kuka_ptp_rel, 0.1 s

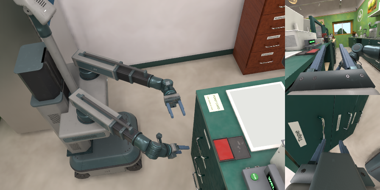R joints 46 42 46 42 -74 32, 546 -462 115, 65 25 -71, -74 0 -67, 45. L joints -34 80 88 107 -54 79, 534 -382 342, 6 -97 24, -100 -6 0, 46. Torso joints 423. Camera 398 -1058 1373, -1 63 -78, 99 -11 -11

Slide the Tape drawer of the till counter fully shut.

END
